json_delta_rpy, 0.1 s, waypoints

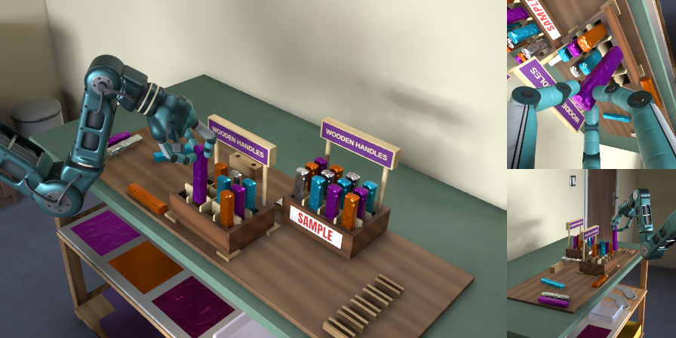R 586 -56 252, 43 22 -87, -80 55 -25, 21, tips 0 -25 152, 9 5 150, -18 10 152. Base. Camera 436 -1001 834, 23 80 -55, 96 -26 2

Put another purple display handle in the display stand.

{"arm": {"position": {"x": 18.8, "y": 8.9, "z": -22.3}, "rotation": {"roll": 2.3, "pitch": -3.8, "yaw": -0.1}, "grip": 0.04, "thumb": {"thumb_x": -1.0, "thumb_y": 19.5, "thumb_z": -9.0}, "index": {"index_x": -5.0, "index_y": -3.5, "index_z": -3.0}, "middle": {"middle_x": 19.5, "middle_y": -19.0, "middle_z": -14.5}}, "base": {"forward": 0.3, "left": 0.0, "turn_left": 0.0}}
